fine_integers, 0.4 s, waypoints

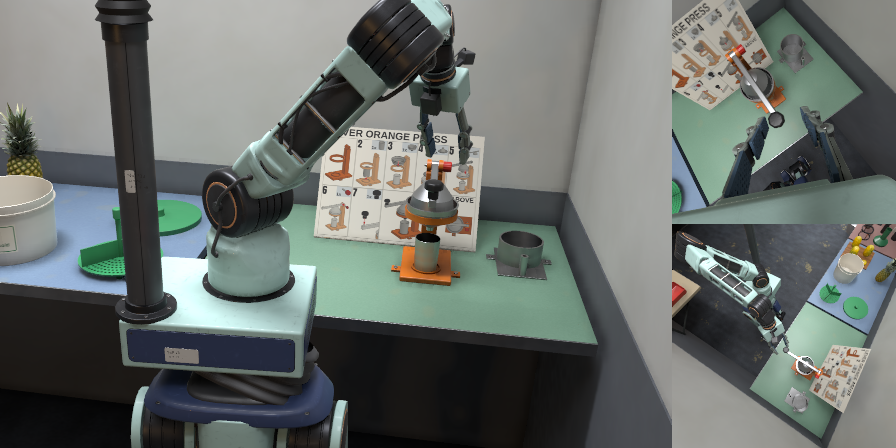R 365 -333 365, 42 -20 -88, -45 -89 -1, 58. Base. Camera -994 -190 771, 92 5 -39, 7 -100 4
36473,-33330,36508,28725,-6910,7178,5846,0,0,0

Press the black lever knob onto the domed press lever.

35976,-34918,38701,28794,-6813,7015,5845,1,0,2
